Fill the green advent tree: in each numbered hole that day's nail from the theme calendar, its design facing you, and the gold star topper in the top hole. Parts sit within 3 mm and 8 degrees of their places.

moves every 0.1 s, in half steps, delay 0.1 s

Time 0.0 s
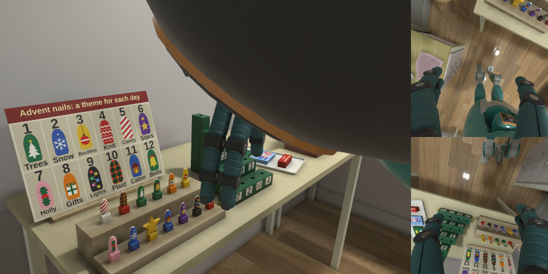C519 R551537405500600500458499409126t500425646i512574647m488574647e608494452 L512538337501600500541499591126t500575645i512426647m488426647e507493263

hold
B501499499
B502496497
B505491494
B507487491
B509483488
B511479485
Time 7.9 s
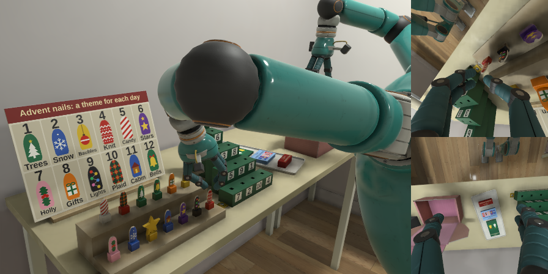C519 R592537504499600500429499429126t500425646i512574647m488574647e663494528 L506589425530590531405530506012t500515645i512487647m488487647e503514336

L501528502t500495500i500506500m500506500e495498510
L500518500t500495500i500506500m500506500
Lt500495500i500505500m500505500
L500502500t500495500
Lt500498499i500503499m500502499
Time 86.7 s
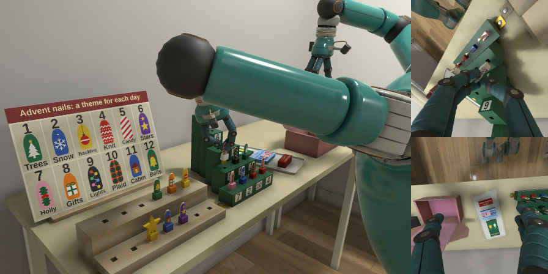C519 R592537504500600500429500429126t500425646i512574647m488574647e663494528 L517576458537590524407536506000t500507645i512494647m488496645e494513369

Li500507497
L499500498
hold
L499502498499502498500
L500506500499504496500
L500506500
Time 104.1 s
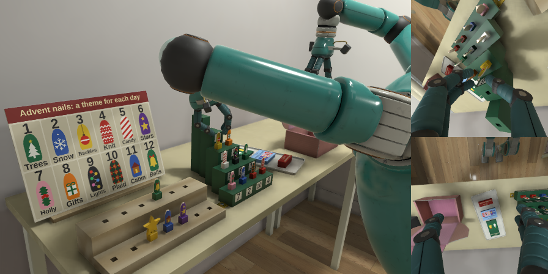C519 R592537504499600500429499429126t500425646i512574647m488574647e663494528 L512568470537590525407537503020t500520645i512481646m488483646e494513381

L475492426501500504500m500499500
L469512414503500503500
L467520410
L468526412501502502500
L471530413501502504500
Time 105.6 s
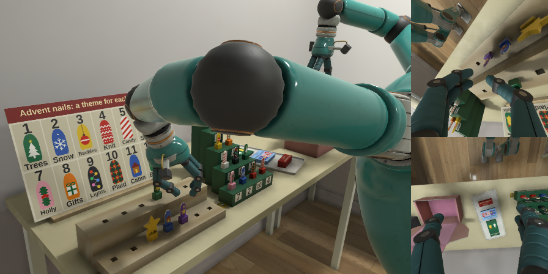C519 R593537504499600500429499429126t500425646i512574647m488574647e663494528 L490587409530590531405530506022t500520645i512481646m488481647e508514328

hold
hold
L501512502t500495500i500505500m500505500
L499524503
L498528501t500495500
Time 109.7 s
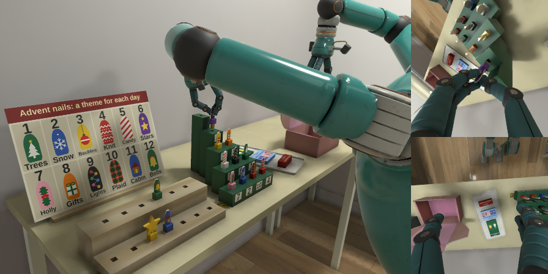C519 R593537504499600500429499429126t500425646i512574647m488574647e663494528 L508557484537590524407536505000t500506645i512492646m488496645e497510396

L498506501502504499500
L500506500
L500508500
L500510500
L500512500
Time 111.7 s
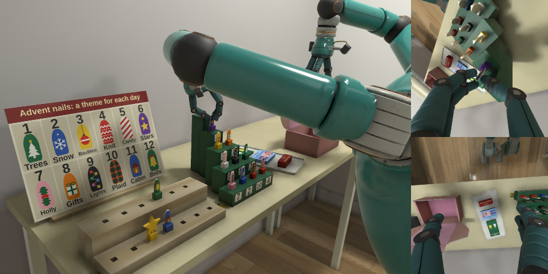C519 R592537504499600500429499429126t500425646i512574647m488574647e663494528 L507561484537590524407537508007t500512645i512487647m488490645e496512396

L490444472499506504500
L479460442498514507500
L471484413496520512500t500501500m500499500e493480439
L466504400497524514500
L465518398497524514500
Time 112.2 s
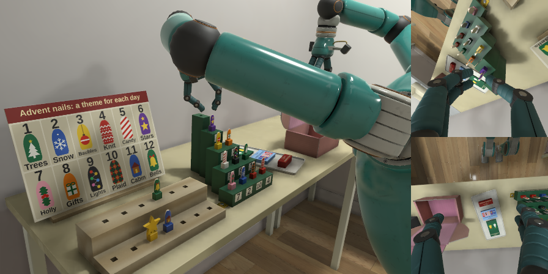C519 R592537505499600500429499429126t500425646i512574647m488574647e663494528 L503551472533592519406531516021t500519645i512481647m488482646e496507387

L464528400497522514500
L465530404497522514500
L467534403496522512500
L468536405496522512500
L465538404497522514500
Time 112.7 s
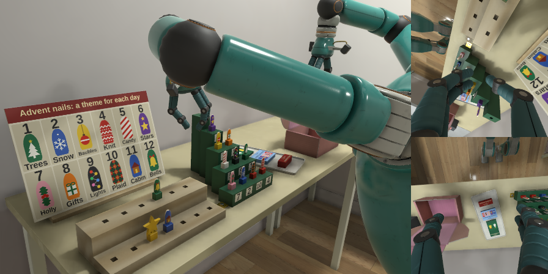C519 R593537504499600500429499429126t500425646i512574647m488574647e663494528 L493558444524596511408519536022t500520645i512481647m488481646e495508365

L466540406497522514500
L468544407496522512500
L468544407496520512500
L469546409497520514500
L469548409497522514500
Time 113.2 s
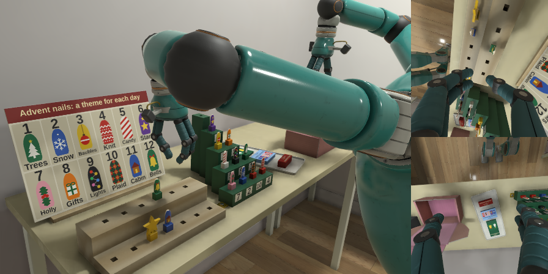C519 R592537504499600500429499429126t500425646i512574647m488574647e663494528 L484570418513599505416509553022t500520645i512481647m488481646e500512344

L470550411496520512500
L471550415496518512500
L475548432497516510500
L483540453498512507500
L491524476
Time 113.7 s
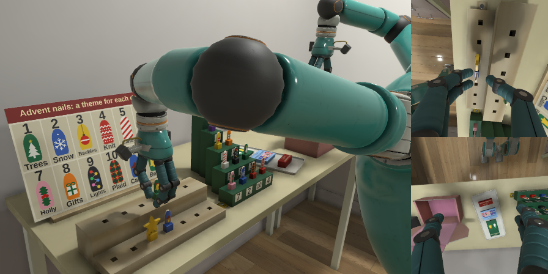C519 R593537504499600500429499429126t500425646i512574647m488574647e663494528 L476583395502600500427501568022t500520645i512481647m488481646e508513328

hold
hold
hold
hold
L500512500t500497500i500505500m500504500
L501526502t500496500m500505500
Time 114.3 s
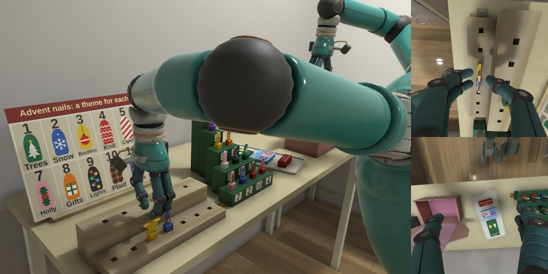C519 R592537504499600500429499429126t500425646i512574647m488574647e663493528 L475587392500600500428500570022t500520645i512481647m488481646e510513327

L503532501t500496500i500505500
L502530499t500496500i500506500m500505500
L500524500t500496500i500505500m500505500
L500516500t500496500i500506500m500505500
Lt500496500i500506500m500505500
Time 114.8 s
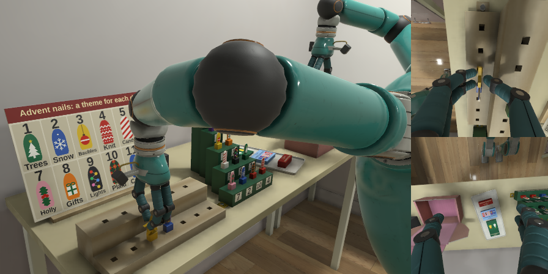C519 R592537504499600500429499429126t500425646i512574647m488574647e663493528 L475594392501600500428501570010t500515645i512488647m488488647e508513328

L500502500t500496500i500506500m500505500
Lt500501500i500501499m500505500
Lt500498499i500503498m500502499
Lt500494497i500505497m500503497
Lt500490496i500506497m500504497
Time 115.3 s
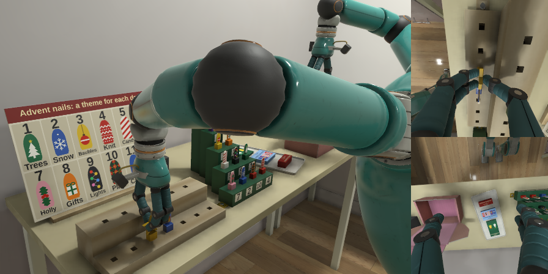C519 R593537504499600500429499429126t500425646i512574647m488574647e663493528 L475595392500600500428500570004t500513646i512492647m488492647e508514328

hold
Lt500492497i500506498m500505498
L500492500
L500480500
L500460500
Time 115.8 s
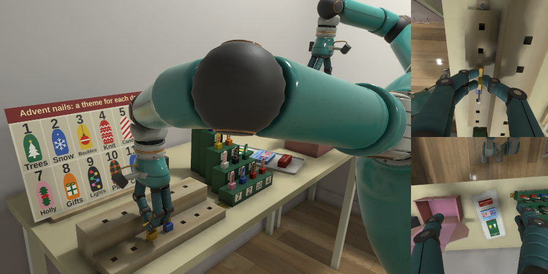C519 R592537504499600500429499429126t500425646i512574647m488574647e663494528 L475594392501600500428501570002t500511645i512492647m488492646e508513328

L501440502
L506432521
L512440551
L517450577
L520454591e463494567
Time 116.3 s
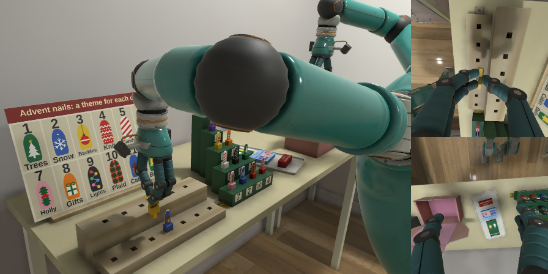C519 R593537504499600500429499429126t500425646i512574647m488574647e663493528 L476579397500600500428500570002t500511645i512492647m488492646e508512329

L523456594
L524456596
L525460597499500498500
L525460597
L525462597
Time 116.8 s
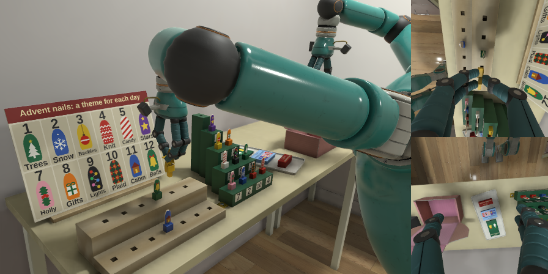C519 R593537504500600500429500429126t500425646i512574647m488574647e663494528 L483567423501600499428501570002t500511645i512492647m488492646e498510350

L522462596
L523462598500500500500e496480599
L525464597e504478599
L525464599500500500500
L525466597
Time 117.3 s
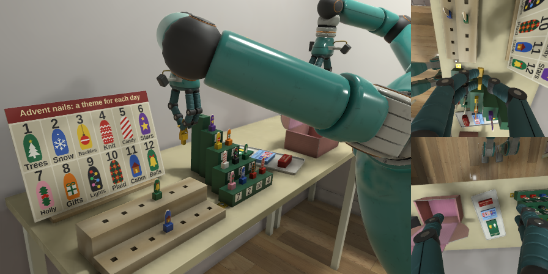C519 R592537504500600500429500429126t500425646i512574647m488574647e663494528 L489557450502600499428502570002t500511645i512492647m488492646e495506376

L525464597500500500500
L525466599
L523470600500500500500
L523472600
L521482586500500500500
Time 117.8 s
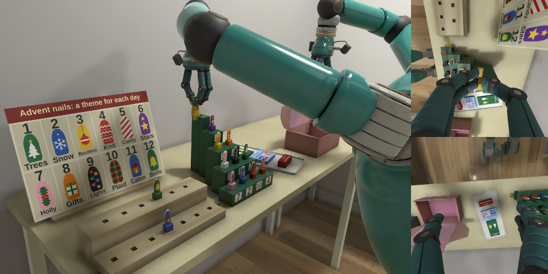C519 R592537504500600500429500429126t500425646i512574647m488574647e663494528 L496548477503600498428504570002t500511645i512492647m488492646e503503405

L516500562
L509510535
L500506513
hold
hold
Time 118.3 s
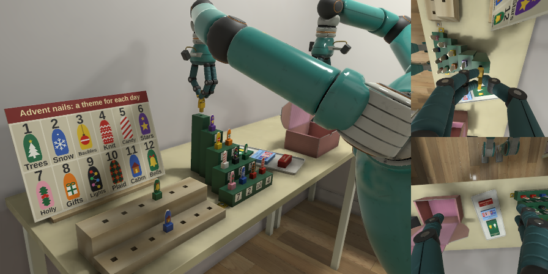C519 R592537504500600500429500429126t500425646i512574647m488574647e663494528 L499547492503600497428504570002t500511645i512492647m488492646e512504421

hold
hold
L500506500500496500500
L501510497501494502500
L501508497
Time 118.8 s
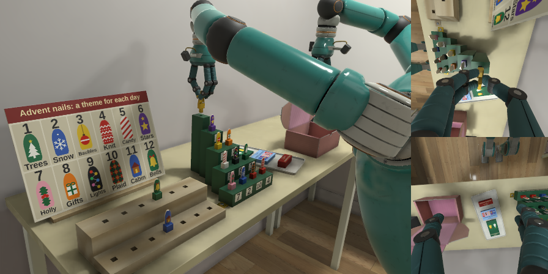C519 R593537504499600500429499429126t500425646i512574647m488574647e663494528 L499547492503600498427504568002t500511645i512492647m488492646e512504421

L500506500500498500500
L500508500
L500510500
L500512500
L500514500
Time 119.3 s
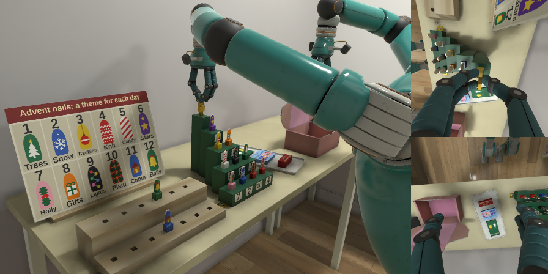C519 R592537504499600500429499429126t500425646i512574647m488574647e663494528 L500550492502600498426503567002t500511645i512492647m488492646e511505420

L500514500
L500512500
L500508500
hold
hold
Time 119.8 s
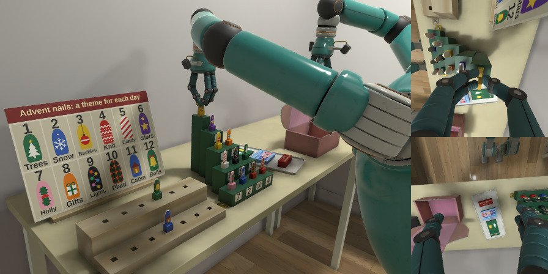C519 R593537504499600500429499429126t500425646i512574647m488574647e663494528 L500553492502600498426503567002t500511645i512492647m488492646e510506420

Lt500494498i500505498m500504499
Lt500498499i500502499m500501499
L500498500t500501500i500499500m500499500
Lt500502500i500498500m500498500
L500498500t500503500i500496500m500497500
L500496500t500504500i500496500m500496500
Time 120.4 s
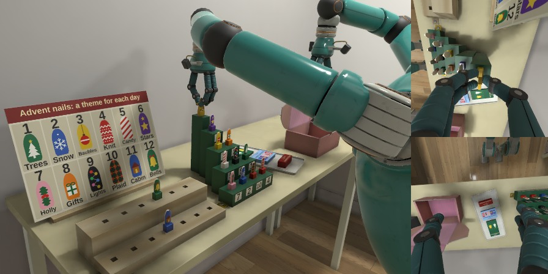C519 R592537504499600500429499429126t500425646i512574647m488574647e663494528 L500552492502600498426503567006t500513645i512491647m488490646e510506420

L500490500t500512500i500486500m500488500
L502480499t500515500i500483500m500484500
L502462495t500512500
L504446488
L510442464
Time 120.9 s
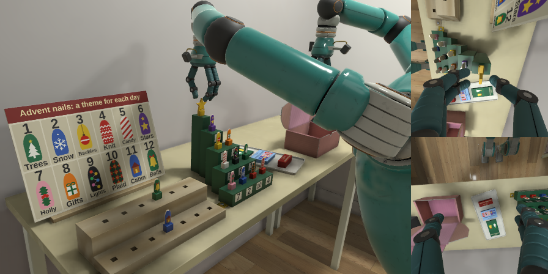C519 R592537504500600500429499429126t500425646i512574647m488574647e663494528 L500546491502600498426503567036t500528645i512474647m488475646e511504420

L515450437
L519462419e466468419
L522474415
L524480413
L524486415
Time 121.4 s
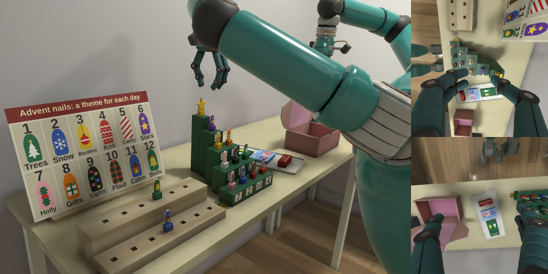C519 R592537504499600500429499429126t500425646i512574647m488574647e663493528 L505535472502600498426502567040t500529645i512472647m488472646e505496403

L520490431
L514494450
L508498474
hold
hold
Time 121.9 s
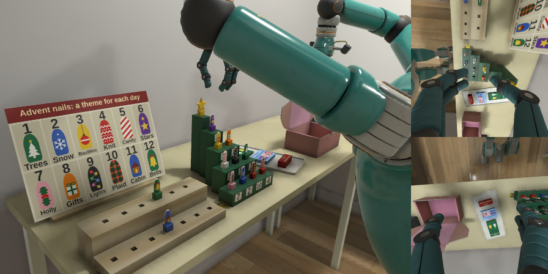C519 R593537504499600500429499429126t500425646i512574647m488574647e663493528 L509533458502600498426503567040t500529645i512472647m488472646e501495387

hold
hold
hold
hold
hold
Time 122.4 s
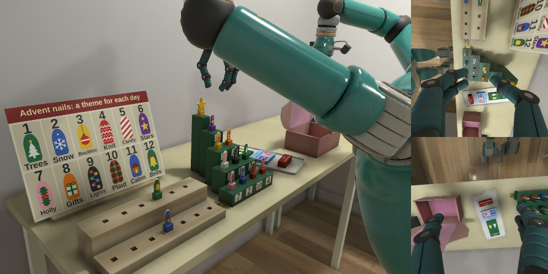C519 R592537504499600500429499429126t500425646i512574647m488574647e663493528 L509533458502600498426503567040t500529645i512472647m488472646e501495388

hold
hold
hold
hold
hold
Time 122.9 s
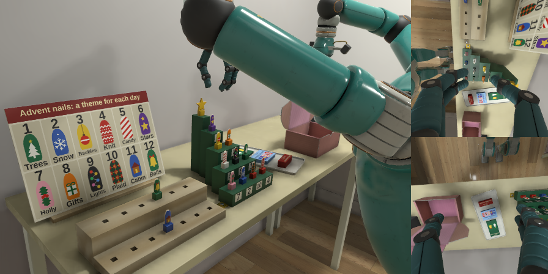C519 R592537504499600500429499429126t500425646i512574647m488574647e663493528 L509533458502600498426503567040t500529645i512472647m488472646e501495388

done
